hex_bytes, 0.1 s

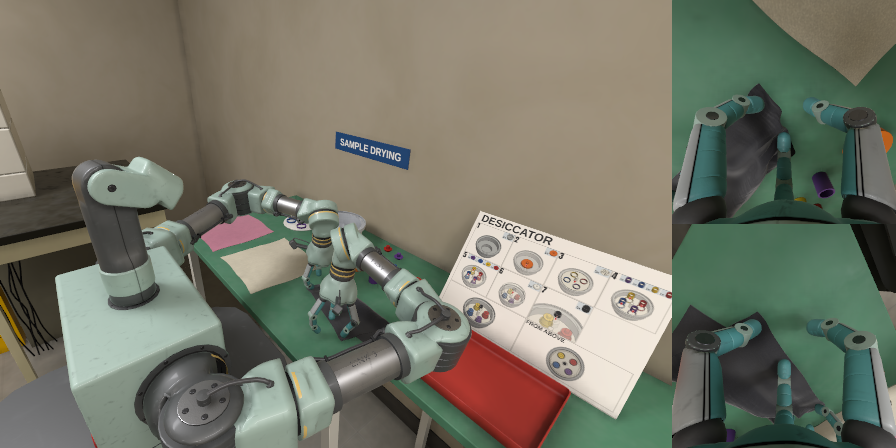R 6 598 640, -14 99 -6, -83 -8 55, 60, tips 0 -37 146, 33 19 147, -33 19 146. L -29 598 832, -3 99 15, -21 -16 96, 51, tips 0 33 146, 30 -17 147, -29 -16 146. Base. Camera 616, 1 44 90, 100 -3 0

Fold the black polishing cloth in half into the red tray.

800800800800800800B658008008008008008008008008008097F47FD800800800B3C8007F4800800800800800800800800800800
